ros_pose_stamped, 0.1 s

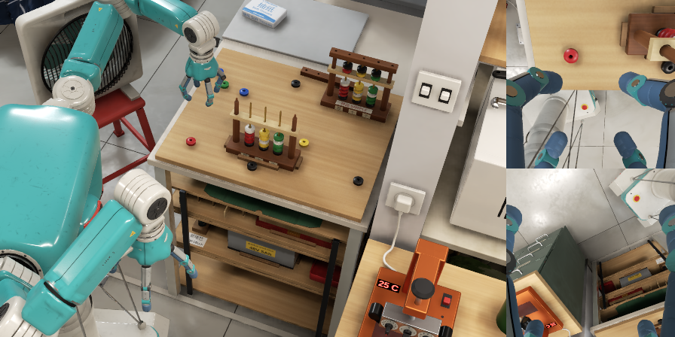R 349 -296 1198, 0 0 -100, 0 100 0, 126, tips 0 -73 123, 72 0 123, 0 72 123, -72 0 123. L 361 407 968, 0 0 -100, 88 47 0, 63, tips 0 38 123, 38 0 123, 0 -38 123, -38 0 123. Base. Camera 543 -1028 2349, -2 65 -76, 100 6 3
right_pose: {position: {x: 0.3488, y: -0.2963, z: 1.1976}, orientation: {x: 0.000, y: 1.000, z: 0.000, w: 0.000}}
right_gripper: {position: 0.1261}
right_thumb: {thumb_x: 0.0000, thumb_y: -0.0726, thumb_z: 0.1232}
right_index: {index_x: 0.0724, index_y: 0.0000, index_z: 0.1233}
right_middle: {middle_x: 0.0000, middle_y: 0.0724, middle_z: 0.1233}
right_ring: {ring_x: -0.0724, ring_y: 0.0000, ring_z: 0.1233}
left_pose: {position: {x: 0.3607, y: 0.4072, z: 0.9682}, orientation: {x: -0.517, y: -0.856, z: 0.001, w: 0.002}}
left_gripper: {position: 0.0625}
left_thumb: {thumb_x: 0.0000, thumb_y: 0.0380, thumb_z: 0.1230}
left_index: {index_x: 0.0379, index_y: 0.0000, index_z: 0.1233}
left_middle: {middle_x: 0.0000, middle_y: -0.0379, middle_z: 0.1232}
left_ring: {ring_x: -0.0382, ring_y: 0.0000, ring_z: 0.1232}
base: {forward: 0.0000, left: 0.0000, turn_left: 0.000}

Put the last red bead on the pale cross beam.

right_pose: {position: {x: 0.3492, y: -0.2963, z: 1.1975}, orientation: {x: 0.000, y: 1.000, z: 0.000, w: 0.001}}
left_pose: {position: {x: 0.3425, y: 0.4097, z: 0.9200}, orientation: {x: -0.517, y: -0.856, z: 0.003, w: 0.003}}
left_gripper: {position: 0.0620}
left_thumb: {thumb_x: 0.0000, thumb_y: 0.0383, thumb_z: 0.1230}
left_index: {index_x: 0.0385, index_y: 0.0000, index_z: 0.1232}
left_middle: {middle_x: 0.0000, middle_y: -0.0376, middle_z: 0.1231}
left_ring: {ring_x: -0.0390, ring_y: 0.0000, ring_z: 0.1231}
base: {forward: -0.0003, left: 0.0000, turn_left: 0.000}
